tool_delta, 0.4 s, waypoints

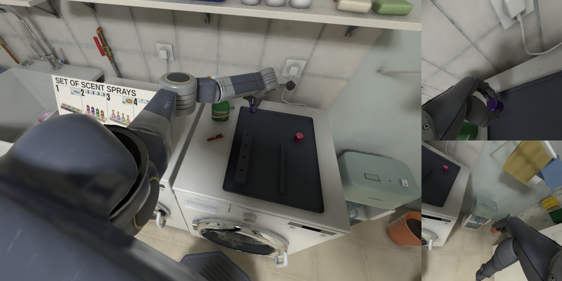R 461 421 -49, 0 100 0, 63 0 78, 96, tips 15 -12 123, 21 106 124, 4 106 125, -13 107 122, -28 104 102. L 192 559 634, 0 100 0, 3 0 -100, 20, tips 15 -28 124, 24 -63 126, 6 -64 125, -10 -41 58, -21 -40 53. Base. Head 39 52. Camera 625, 0 79 62, 100 0 0

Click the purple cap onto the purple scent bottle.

R500500500500500500500t500500500 L499540420499500518484t503468487i498516494m499517493r500500500l500499499 B500500500
